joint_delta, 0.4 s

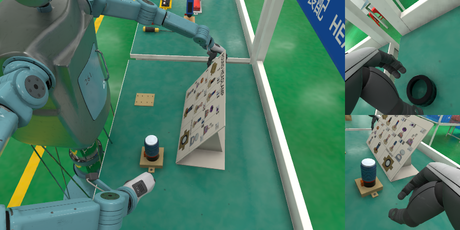R joints 29 97 -58 120 133 -32 -37, 301 -308 183, -27 40 -88, 83 56 0, 12, tips 16 28 124, 15 66 125, 6 43 74. L joints 60 42 -73 46 45 -40 52, 608 472 45, 0 0 -100, -86 -50 0, 71, tips 15 -4 124, 24 -90 125, 7 -90 125. Torso joints 380. Base. Camera 414 -670 904, -2 67 -75, 100 4 1

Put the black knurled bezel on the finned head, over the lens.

R500500500500500500500499t500500500i500500500m500501500 L493433504392507546471488t500495500i500507500m500507500
